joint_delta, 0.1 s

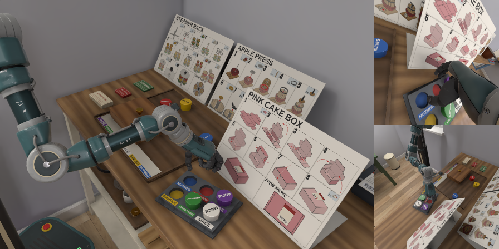R joints -18 32 43 95 18 -67 27, 315 -626 78, 0 -2 -100, 53 -85 1, 61, tips 14 9 124, 23 84 125, 6 85 126, -10 40 66, -21 39 59. Torso joints 801. Base. Camera -353 -976 812, 68 42 -60, 53 -85 1

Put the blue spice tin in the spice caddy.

R553487430540444451544501t500500500i500500500m500499500r500500500l500500499 B500500500
